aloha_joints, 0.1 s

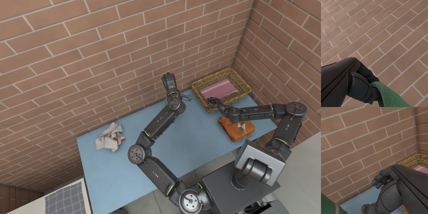R joints 93 70 -110 132 9 -52 159, 534 -192 288, 55 67 -50, 77 -64 0, 44, tips 12 11 105, 17 67 106, 3 68 105, -11 68 102, -24 70 92. L joints 91 27 -63 102 16 -66 62, 639 23 569, 80 -18 -57, -56 12 -82, 0, tips 12 -29 105, 18 -40 105, 6 -42 107, -10 -38 102, -24 -40 92. Torso joints 779. Base. Camera 41 291 1328, 50 -16 -85, -42 -91 -7
[1.583, 0.468, -1.102, 1.780, 0.288, -1.158, 1.091, 0.00, 0.012, -0.029, 0.105, 0.018, -0.040, 0.105, 0.006, -0.042, 0.107, -0.010, -0.038, 0.102, -0.024, -0.040, 0.092, 1.624, 1.220, -1.917, 2.300, 0.158, -0.904, 2.783, 0.54, 0.012, 0.011, 0.105, 0.017, 0.067, 0.106, 0.003, 0.068, 0.105, -0.011, 0.068, 0.102, -0.024, 0.070, 0.092, 0.779, 0.000, 0.000, 0.000]

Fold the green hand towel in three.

[1.583, 0.467, -1.102, 1.780, 0.288, -1.159, 1.091, 0.00, 0.016, -0.057, 0.092, 0.016, -0.026, 0.098, 0.004, -0.031, 0.101, -0.011, -0.039, 0.102, -0.023, -0.041, 0.092, 1.624, 1.221, -1.917, 2.300, 0.158, -0.903, 2.783, 0.55, 0.013, 0.011, 0.105, 0.018, 0.067, 0.106, 0.004, 0.068, 0.105, -0.011, 0.068, 0.102, -0.024, 0.070, 0.092, 0.779, 0.000, 0.000, 0.000]
